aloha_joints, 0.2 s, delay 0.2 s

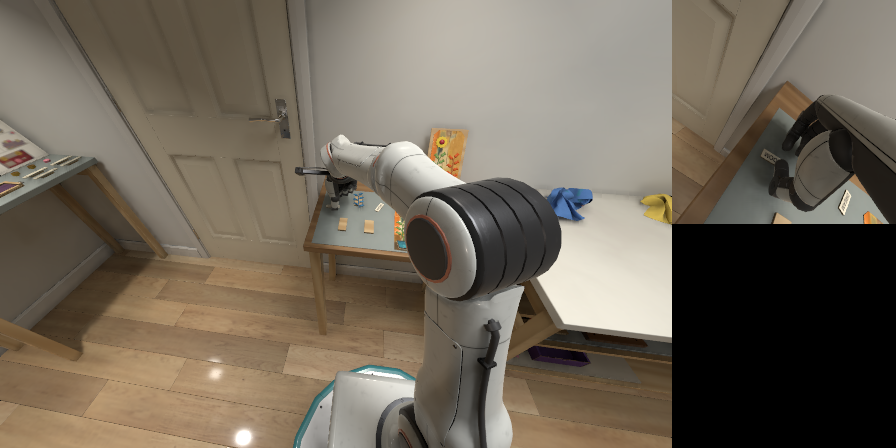R joints -24 16 94 -32 42 24, 681 249 15, 0 0 -100, 100 6 0, 6, tips 25 47 155, 25 87 157, 9 61 105, -14 57 94, -30 56 84. Torso joints 247. Base. Camera 23 167 536, 72 9 -69, 12 -99 0
[-0.422, 0.283, 1.648, -0.566, 0.727, 0.415, 0.05, 0.025, 0.047, 0.155, 0.025, 0.087, 0.157, 0.009, 0.061, 0.105, -0.014, 0.057, 0.094, -0.030, 0.056, 0.084, 0.247, 0.000, 0.000, 0.000]

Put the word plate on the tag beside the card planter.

[-0.432, 0.288, 1.680, -0.566, 0.686, 0.450, 0.04, 0.025, 0.047, 0.155, 0.025, 0.087, 0.157, 0.009, 0.062, 0.105, -0.014, 0.057, 0.093, -0.030, 0.055, 0.084, 0.247, 0.000, 0.000, 0.000]
